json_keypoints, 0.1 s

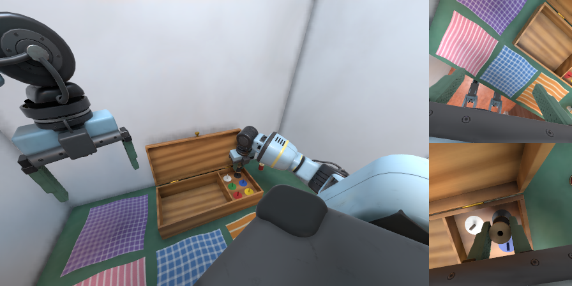R 455 -516 115, 19 -8 -98, -37 -93 1, 29. L 431 -29 406, 0 0 -100, 0 -100 0, 110. Base. Head -42 33. Camera 131 -60 617, 62 -56 -55, -67 -74 0
{"right": {"points": [432.4, -505.7, 232.7, 463.7, -493.0, 115.0, 445.8, -538.3, 115.4]}, "left": {"points": [431.2, -28.9, 525.6, 431.2, -94.0, 405.6, 431.1, 36.0, 405.6]}, "base": [0.0, 0.0, 0.000], "head": [-0.734, 0.577]}

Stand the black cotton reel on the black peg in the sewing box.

{"right": {"points": [432.3, -505.6, 226.7, 462.9, -495.2, 109.0, 446.6, -536.0, 109.4]}}
